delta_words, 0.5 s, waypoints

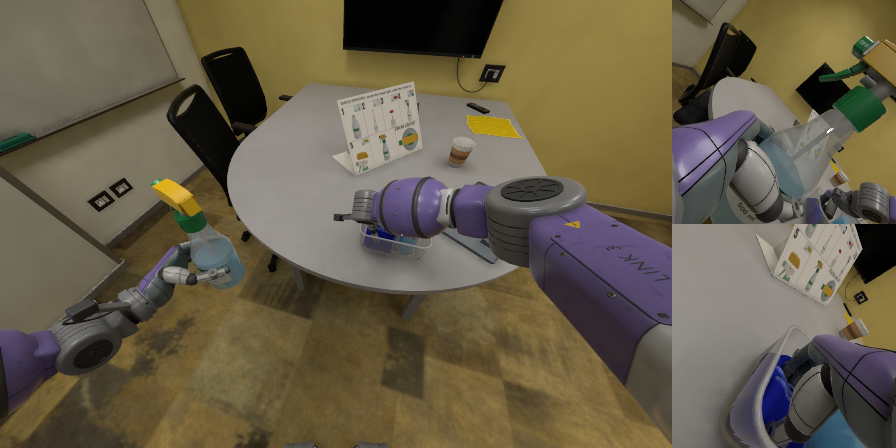R 136 549 462, 25 97 -7, 28 0 96, 55, tips 15 12 124, 21 82 126, 4 80 126, -12 81 122. L -235 387 260, 93 14 34, 34 0 -94, 61, tips 14 -11 124, 21 -89 127, 4 -86 125, -13 -88 121. Base. Head 0 48. Camera 589, 0 74 67, 100 0 0

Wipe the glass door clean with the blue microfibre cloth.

R right 0 close 17t500507500i500489500m500489500r500490500 L up 1 tipaway 0 close 15t503451484i500522500m501521495r501508500 E500499
